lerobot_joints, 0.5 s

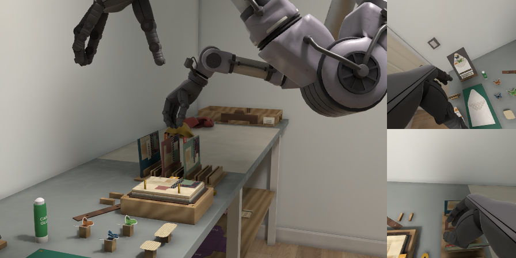R joints 1 26 102 24 -69 54, 492 -385 191, 8 46 -88, 76 -60 -24, 21, tips 15 29 124, 22 65 125, 5 64 126, -12 65 121, -32 65 109. L joints 26 16 116 -164 104 -172, 527 210 393, 0 -1 -100, -100 0 0, 96, tips 15 12 123, 26 -105 124, 5 -106 125, -16 -106 122, -40 -102 103. Torso joints 714. Base. Camera 387 899 407, 4 -98 -18, -100 -4 1
{"right_j1.pos": 0.6, "right_j2.pos": 26.0, "right_j3.pos": 101.7, "right_j4.pos": 24.0, "right_j5.pos": -69.4, "right_j6.pos": 54.4, "right_grip.pos": 22, "right_thumb_x.pos": 15.1, "right_thumb_y.pos": 28.7, "right_thumb_z.pos": 124.4, "right_index_x.pos": 22.0, "right_index_y.pos": 64.6, "right_index_z.pos": 125.0, "right_middle_x.pos": 5.0, "right_middle_y.pos": 64.3, "right_middle_z.pos": 125.6, "right_ring_x.pos": -12.4, "right_ring_y.pos": 64.8, "right_ring_z.pos": 121.1, "right_little_x.pos": -31.9, "right_little_y.pos": 65.5, "right_little_z.pos": 109.5, "left_j1.pos": 26.0, "left_j2.pos": 15.9, "left_j3.pos": 116.0, "left_j4.pos": -163.8, "left_j5.pos": 103.9, "left_j6.pos": -172.4, "left_grip.pos": 100, "left_thumb_x.pos": 15.0, "left_thumb_y.pos": 12.0, "left_thumb_z.pos": 123.1, "left_index_x.pos": 25.9, "left_index_y.pos": -105.4, "left_index_z.pos": 124.4, "left_middle_x.pos": 5.0, "left_middle_y.pos": -106.2, "left_middle_z.pos": 125.3, "left_ring_x.pos": -16.1, "left_ring_y.pos": -106.4, "left_ring_z.pos": 121.7, "left_little_x.pos": -39.7, "left_little_y.pos": -102.0, "left_little_z.pos": 103.2, "t1.pos": 713.6, "forward.pos": 0.0, "left.pos": 0.0, "turn_left.pos": 0.0}

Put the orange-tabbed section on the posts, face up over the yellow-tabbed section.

{"right_j1.pos": 0.9, "right_j2.pos": 34.9, "right_j3.pos": 90.4, "right_j4.pos": 41.4, "right_j5.pos": -50.5, "right_j6.pos": 22.2, "right_grip.pos": 21, "right_thumb_x.pos": 15.4, "right_thumb_y.pos": 28.8, "right_thumb_z.pos": 124.0, "right_index_x.pos": 22.2, "right_index_y.pos": 64.5, "right_index_z.pos": 124.9, "right_middle_x.pos": 5.0, "right_middle_y.pos": 64.3, "right_middle_z.pos": 125.7, "right_ring_x.pos": -12.6, "right_ring_y.pos": 64.9, "right_ring_z.pos": 121.1, "right_little_x.pos": -32.1, "right_little_y.pos": 65.6, "right_little_z.pos": 109.5, "left_j1.pos": 26.0, "left_j2.pos": 15.9, "left_j3.pos": 116.0, "left_j4.pos": -163.9, "left_j5.pos": 104.0, "left_j6.pos": -172.5, "left_grip.pos": 100, "left_thumb_x.pos": 15.0, "left_thumb_y.pos": 11.9, "left_thumb_z.pos": 123.1, "left_index_x.pos": 25.9, "left_index_y.pos": -105.4, "left_index_z.pos": 124.4, "left_middle_x.pos": 5.0, "left_middle_y.pos": -106.2, "left_middle_z.pos": 125.3, "left_ring_x.pos": -16.1, "left_ring_y.pos": -106.4, "left_ring_z.pos": 121.6, "left_little_x.pos": -39.7, "left_little_y.pos": -102.0, "left_little_z.pos": 103.2, "t1.pos": 713.6, "forward.pos": 0.1, "left.pos": -0.1, "turn_left.pos": 0.0}
